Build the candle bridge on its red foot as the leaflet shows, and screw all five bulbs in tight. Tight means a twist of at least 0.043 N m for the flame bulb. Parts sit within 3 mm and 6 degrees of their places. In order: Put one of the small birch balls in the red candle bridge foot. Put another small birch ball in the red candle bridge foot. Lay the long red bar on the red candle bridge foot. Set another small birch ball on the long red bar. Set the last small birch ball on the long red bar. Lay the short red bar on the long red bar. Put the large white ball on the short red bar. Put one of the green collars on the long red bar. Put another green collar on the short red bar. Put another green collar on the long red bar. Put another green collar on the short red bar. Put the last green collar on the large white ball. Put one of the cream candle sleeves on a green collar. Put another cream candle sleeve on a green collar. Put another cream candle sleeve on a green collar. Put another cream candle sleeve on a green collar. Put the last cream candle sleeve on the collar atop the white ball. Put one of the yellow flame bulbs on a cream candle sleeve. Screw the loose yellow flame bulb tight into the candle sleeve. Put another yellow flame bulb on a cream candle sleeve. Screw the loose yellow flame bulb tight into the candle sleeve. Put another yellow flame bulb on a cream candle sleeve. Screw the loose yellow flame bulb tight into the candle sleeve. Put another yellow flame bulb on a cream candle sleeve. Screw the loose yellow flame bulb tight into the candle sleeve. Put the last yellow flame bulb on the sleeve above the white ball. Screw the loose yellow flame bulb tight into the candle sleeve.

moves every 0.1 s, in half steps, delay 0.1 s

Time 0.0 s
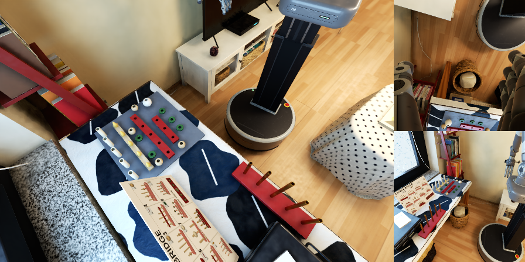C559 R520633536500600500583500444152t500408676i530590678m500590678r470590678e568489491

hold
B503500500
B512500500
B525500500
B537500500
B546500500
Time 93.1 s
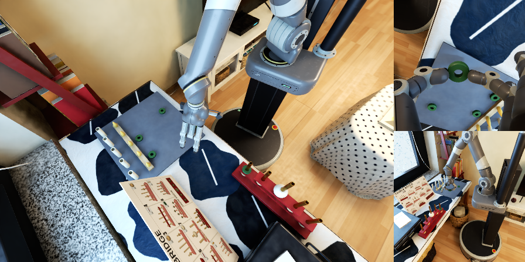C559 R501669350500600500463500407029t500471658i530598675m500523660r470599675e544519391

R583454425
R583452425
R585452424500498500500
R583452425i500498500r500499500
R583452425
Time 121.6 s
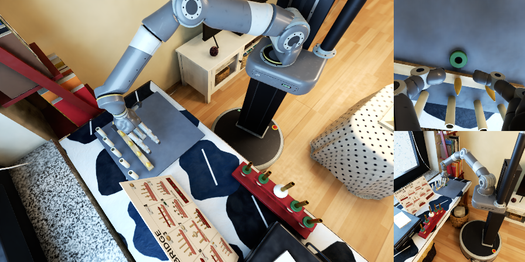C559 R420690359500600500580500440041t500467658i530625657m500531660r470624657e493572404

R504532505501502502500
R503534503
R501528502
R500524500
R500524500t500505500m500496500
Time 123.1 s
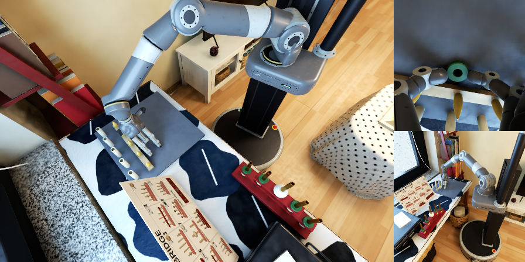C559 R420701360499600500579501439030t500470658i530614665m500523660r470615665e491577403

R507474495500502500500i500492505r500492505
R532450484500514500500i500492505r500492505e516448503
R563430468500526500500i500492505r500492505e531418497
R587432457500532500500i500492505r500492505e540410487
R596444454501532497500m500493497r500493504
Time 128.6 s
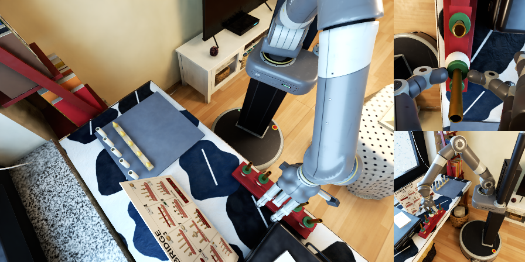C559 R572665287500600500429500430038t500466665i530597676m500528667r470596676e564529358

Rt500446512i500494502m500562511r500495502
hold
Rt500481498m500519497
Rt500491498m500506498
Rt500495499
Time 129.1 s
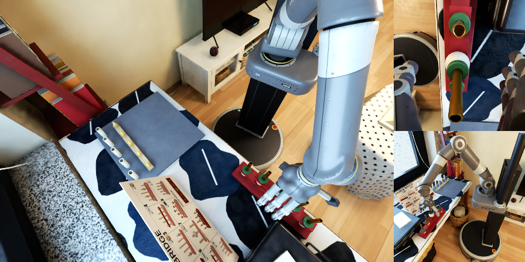C559 R572665287500600500429500430152t500412677i530591678m500589678r470591678e564529358

R495494504t500501499i500495501m500496500r500495500
R471462515497502499500t500510499i500487500m500487500r500487500
R444430527494506496500i500488500m500488500
R419430540494508496500t500508499i500489500m500489500r500489500
R401454549496508495500t500506500i500489500m500489500r500489500
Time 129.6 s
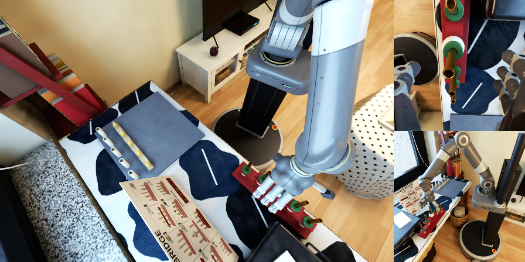C559 R561654292501600497426499433131t500421676i530577678m500576678r470577678e561522370

R393472550498508494500t500506500i500488500m500488500r500489500
R391480551498506494500t500506500i500489500m500489500r500489500
R392484553497506497500t500507499i500489500m500489500r500489500
R392488553497508497500t500508499i500488500m500488500r500489500
R388488550497508497500t500509500i500489500m500488500r500489500
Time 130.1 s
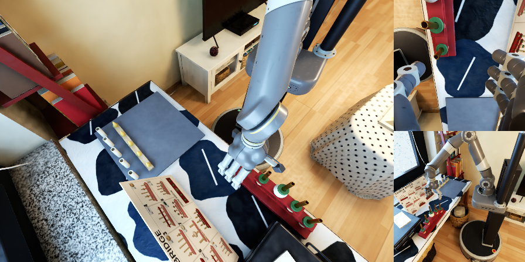C559 R531648306505600493422500438104t500430676i530559678m500558678r470559678e553518384

R387488546497508497500t500509500i500488500m500488500r500488500
R384488538497508497500t500510500i500488500m500488500r500488500
R383488530495508498500t500510500i500488500m500488500r500488500e451514522
R382488522495506498500t500511500i500488500m500488500r500488500
R381488518495506498500t500510500i500488500m500488500r500488500
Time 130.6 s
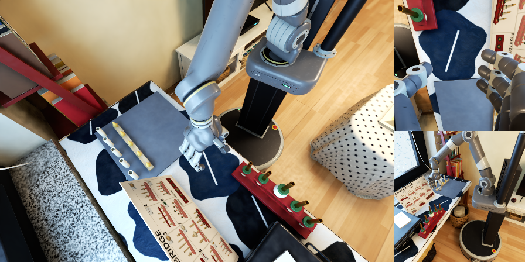C559 R499645316508599488418500443072t500444676i530541678m500539678r470542678e541521390

R379488508495508498500t500511500i500488500m500488500r500488500
R379486500495508498500t500512500i500494500m500494500r500494500
R378488494495508498500t500512500i500494500m500496500r500494500
R381488489495508498500t500512500m500498500r500496500
R382490486495508498500t500512500
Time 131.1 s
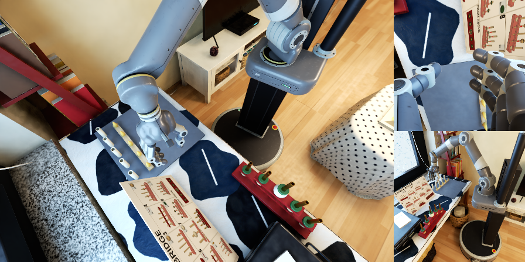C559 R462641315511598482414501450043t500462676i530528678m500528678r470529678e524533389

R382494486495508498500t500502499i500498499m500498499
R386506485493506498500t500504498i500497499m500497499r500497499
R394520484494506500500t500502500i500499500m500499500r500499500
R402544487494508500500t500504500i500499500m500499500r500498500
R412570488494508500500t500506500i500498500m500498500r500498500
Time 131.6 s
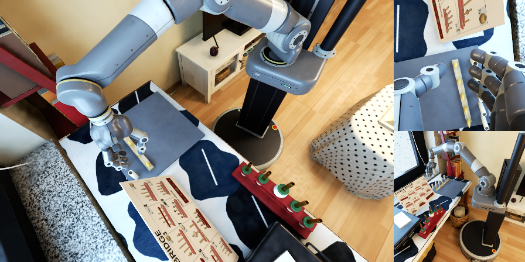C559 R435645312512597478411501455036t500467676i530526678m500526678r470527678e506557382

R435596490494508500500t500501500i500501500m500501500r500501500
R459610492494508500500t500502500
R479606495494506500500
R490592497494506500500
R497558499
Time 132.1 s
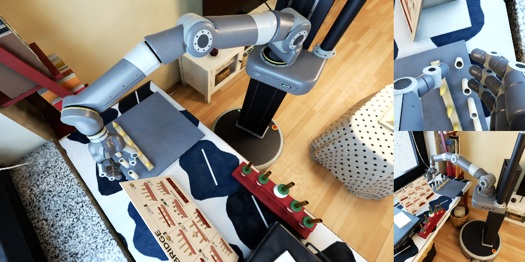C559 R424672310513595472408501460034t500470675i530527678m500527678r470528678e497582379

R501520497
hold
hold
R503546501
R503584503
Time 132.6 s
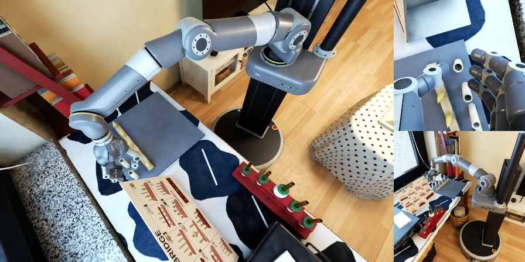C559 R424678310512595472408500461034t500470675i530527678m500527678r470528678e496584379

R503578501
R500540500t500503500i500496500m500496500r500496500
R500516500t500511500i500489500m500489500r500488500
R500508500i500489500m500489500r500488500
Rt500504500i500499500m500498500r500499500
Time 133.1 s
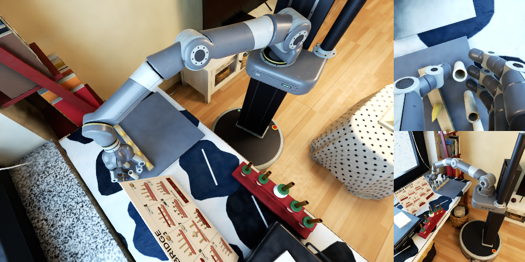C559 R424690310512595472408500461018t500478676i530518678m500519678r470518678e495591378

Rt500501499i500500499m500499499r500500499
hold
Rt500502500i500498500m500496500r500497500
Rm500497500r500498500
R500498500
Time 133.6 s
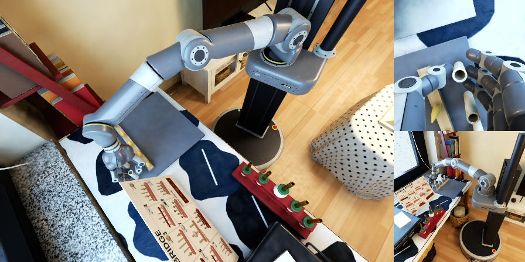C559 R424689310512595472408500461019t500478676i530518678m500520678r470518678e495591379

R500496500
R500488500t500503499i500499500m500497499r500499500
R500476500
R500454500
R500432500
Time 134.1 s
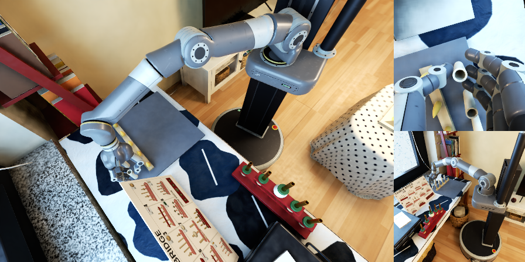C559 R424684310512595471408500461018t500478676i530517678m500520679r470517678e496587379

R501404502500498500500
R503384501500496500500
R504376500499494498500
R509376497499492498500
R523382494502492499500
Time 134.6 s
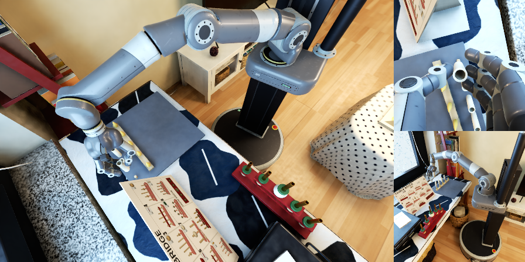C559 R425653310512595471410499457018t500478676i530517678m500520679r470517678e500571380

R543386489502494499500
R570404481499494498500
R590428473499494498500
R606456469502492499500
R616478468502492499500
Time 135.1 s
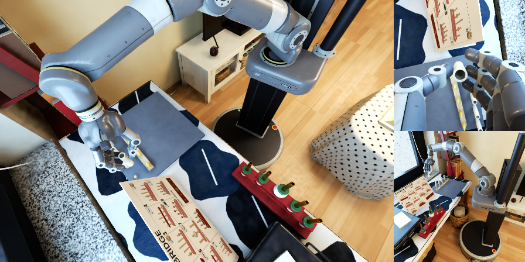C559 R445630304514595472412498452018t500478676i530517678m500520679r470517678e513547382

R620494467500494500500e554432512
R618502467500494500500
R618508467499494498500
R619508465499494498500
R618508467502492499500
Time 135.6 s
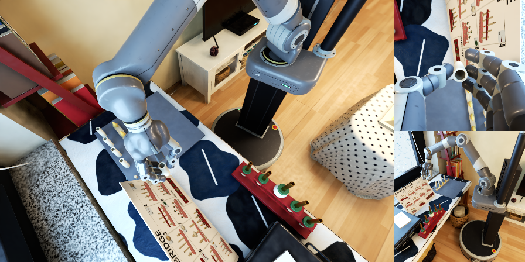C559 R478631295515595473415498447018t500478676i530517678m500520679r470517678e528531384

R619508469502492499500
R618508467500494500500
R618508467500494500500
R618508467500494500500
R618508467499494498500
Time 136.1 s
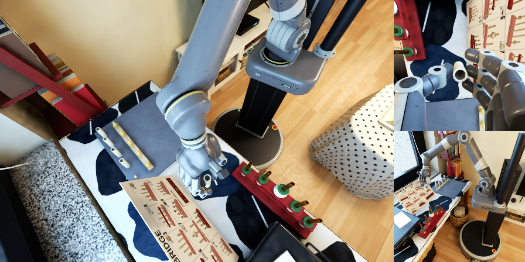C559 R514634285516595474419498442018t500478676i530517678m500520679r470517678e541523382

R618508467499492498500
R618506467500492500500
R618508467500494500500
R618508467500494500500
R618508467498494501500
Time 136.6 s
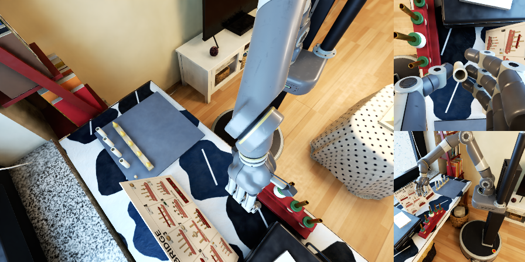C559 R544636277518595475422498437018t500478676i530517678m500520679r470517678e552521377

R618508467498494501500
R620508467500494500500e528504473
R618510467500494500500
R616514468499494498500
R614518469497494499500
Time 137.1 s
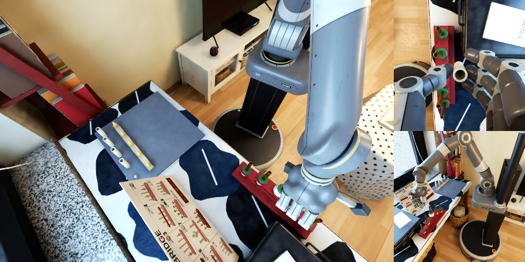C559 R577639268519595476426498433018t500478676i530517678m500520679r470517678e562522369

R597526473498494501500
R573532479500494500500
R537522491
R509506497
R499498503
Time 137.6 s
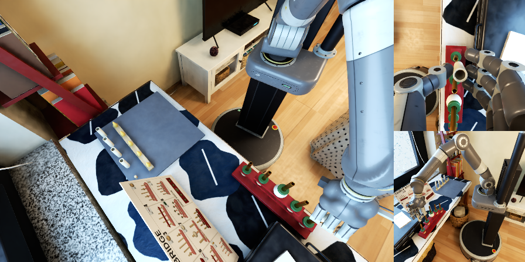C559 R593645263520595477429498430018t500478676i530517678m500520679r470517678e567526362

hold
R502502499
R511512496
R521524494
R518524496498500501500
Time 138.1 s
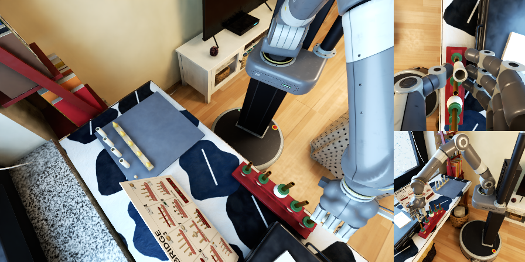C559 R596648263520595477429498430018t500478676i530517678m500520679r470517678e568527360

R506520500
R499520503
R498522501
R499524498
R500526500
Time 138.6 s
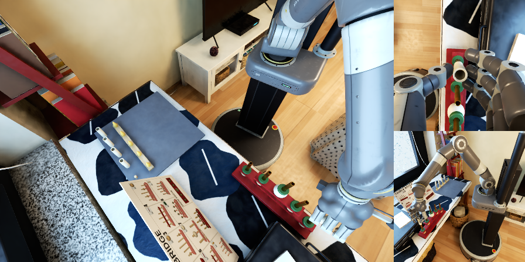C559 R597654263520595476429497430018t500478676i530517678m500520679r470517678e568529357

R501544502
R500562500
R500570500
R500564500t500501500
R498542501500500500500m500499500
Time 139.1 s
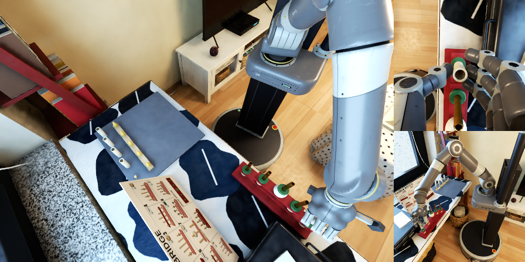C559 R597670263520595476429497430018t500478676i530517678m500520679r470517678e567536350

R498520501t500499500i500501500m500501500r500501500
R500506500t500498500i500503500m500502500r500503500
Rt500496500i500504500m500504500r500504500
Rt500495500i500505500m500505500r500505500
Rt500494500i500508500m500506500r500508500
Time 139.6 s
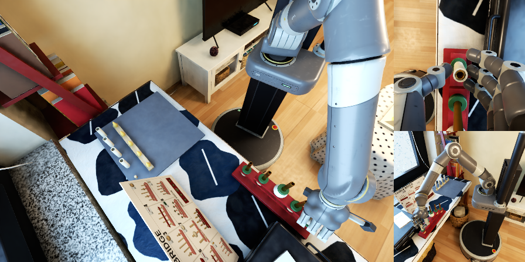C559 R597672263520595476429497430026t500475676i530521678m500524679r470520678e567538348

hold
Rm500502499r500505500
R501490502500502500500
R497448503500510500500
R493402505500520500500
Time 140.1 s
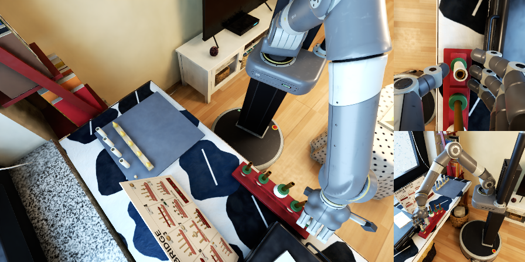C559 R596668263519595475426497432034t500470676i530527678m500527678r470527678e568535351

R479382508500526500500
R461388515500526500500
R434410522502526499500
R409434529502526499500
R394464535502526499500
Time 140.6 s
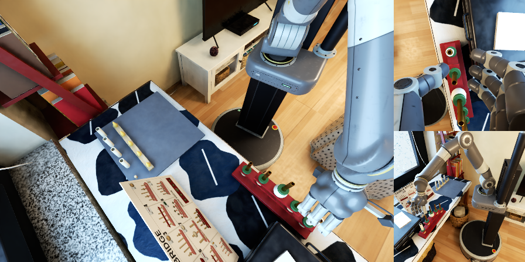C559 R582641268513595471412497453034t500470676i530527678m500527678r470527678e571520369

R388488537502526499500
R386506538502526499500e470492528
R384514538500526500500
R386516538500526500500
R388516537500526500500
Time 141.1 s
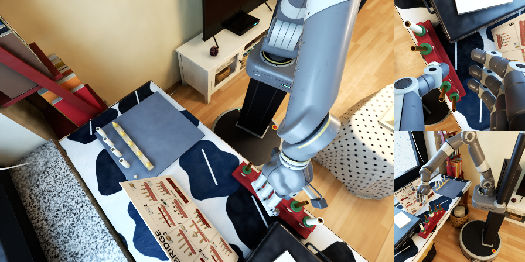C559 R551642278506595469403498476034t500470676i530527678m500527678r470527678e563517377

R388518537500526500500
R386518538502526499500
R387518540502526499500
R386518538500526500500
R388518537501528502500
